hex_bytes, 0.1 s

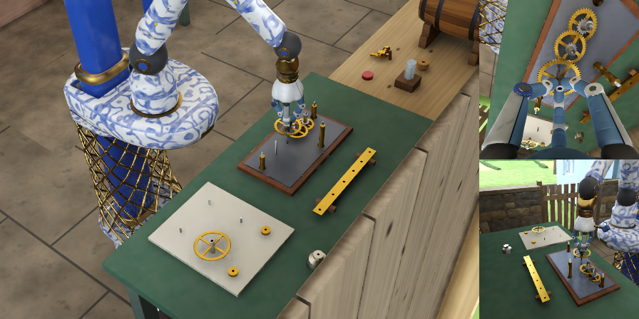R 96 1159 1333, 2 100 -1, 79 -2 -62, 7, tips 0 -10 146, 10 6 146, -11 6 146. Base. Camera 2094, -3 70 71, 100 4 0

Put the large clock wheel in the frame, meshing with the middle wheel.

8037FA820800800800FFF800800800800800800800800800800800800
